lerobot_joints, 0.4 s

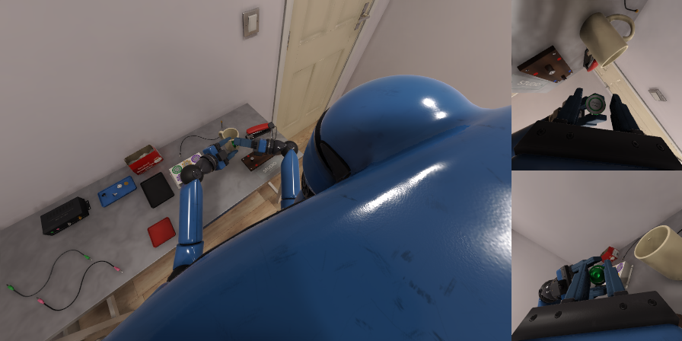R joints 42 -6 106 93 -83 146, 482 -279 962, 75 66 7, 50 -48 -72, 29. L joints -37 14 96 43 -51 -92, 490 -248 948, 30 -90 -33, 70 -3 72, 51. Torso joints 630. Base. Camera 80 -42 1538, 37 -31 -88, -65 -76 0
{"right_j1.pos": 41.9, "right_j2.pos": -6.4, "right_j3.pos": 106.1, "right_j4.pos": 92.9, "right_j5.pos": -82.8, "right_j6.pos": 145.6, "right_grip.pos": 31, "left_j1.pos": -37.5, "left_j2.pos": 13.6, "left_j3.pos": 95.8, "left_j4.pos": 43.1, "left_j5.pos": -50.9, "left_j6.pos": -92.4, "left_grip.pos": 54, "t1.pos": 629.9, "forward.pos": 0.0, "left.pos": 0.0, "turn_left.pos": 0.0}

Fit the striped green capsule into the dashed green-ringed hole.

{"right_j1.pos": 41.9, "right_j2.pos": -6.4, "right_j3.pos": 106.1, "right_j4.pos": 92.9, "right_j5.pos": -82.8, "right_j6.pos": 145.6, "right_grip.pos": 28, "left_j1.pos": -37.5, "left_j2.pos": 13.7, "left_j3.pos": 95.7, "left_j4.pos": 43.2, "left_j5.pos": -51.0, "left_j6.pos": -92.4, "left_grip.pos": 35, "t1.pos": 629.9, "forward.pos": 0.0, "left.pos": -0.1, "turn_left.pos": 0.0}
